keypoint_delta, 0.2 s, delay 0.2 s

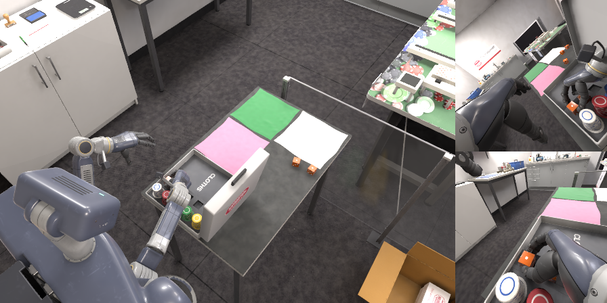R -264 1237 780, -57 75 32, 52 3 86, 26, tips 15 24 125, 24 65 125, 7 64 126, -10 43 56, -22 42 51. L -357 1082 810, 29 94 19, -78 34 -52, 96, tips 15 12 123, 21 -106 124, 4 -106 125, -13 -107 122, -28 -104 102. Base. Camera 1284, -2 80 60, 100 2 0

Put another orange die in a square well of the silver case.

R500500500497500496502501505t500497500i500503500m500503500r500500500l500500500 L500500500 B500500500
